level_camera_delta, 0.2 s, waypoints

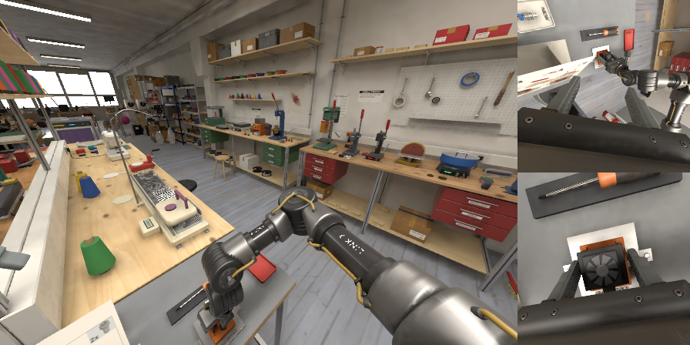R -131 625 313, -24 94 25, 71 -1 70, 71. L -384 240 164, 44 81 39, 77 -56 30, 70. Base. Camera 672, 0 40 91, 100 0 0

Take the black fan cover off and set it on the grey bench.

R500500500500501500460 L500500500 B500500500
